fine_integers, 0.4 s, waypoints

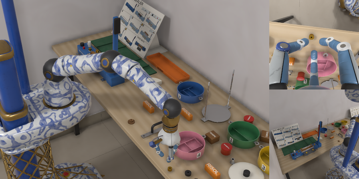R 310 -565 92, -1 2 -100, 39 92 1, 30, tips 0 -23 147, 20 11 146, -20 11 147. Base. Camera -398 -1483 1245, 42 70 -58, 86 -51 0
30960,-56463,9151,-6181,-30680,-207,2991,0,-2310,14653,2020,1090,14614,-1974,1144,14685,0,0,0

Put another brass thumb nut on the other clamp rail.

31036,-56777,4741,-5462,-30843,98,3016,0,-2273,14662,2056,1067,14622,-1970,1083,14682,2,-7,0
